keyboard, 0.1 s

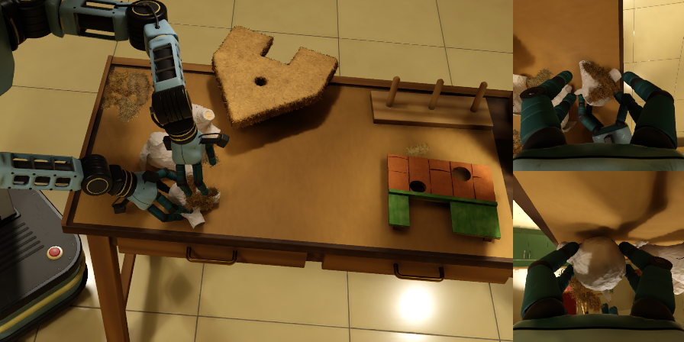R -89 1305 1020, 78 59 20, -25 0 97, 53, tips 19 -34 131, 19 35 131, -19 44 131, -19 -42 131. L -41 1205 1012, 26 97 1, -15 5 -99, 68, tips 18 41 131, 19 -44 131, -19 -43 131, -19 44 131. Camera 1342, 5 76 65, 100 -7 0

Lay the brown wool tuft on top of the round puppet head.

R> x16 L> d4 f7 w3 i1 q3 j1 x13 ring 0 -2 0
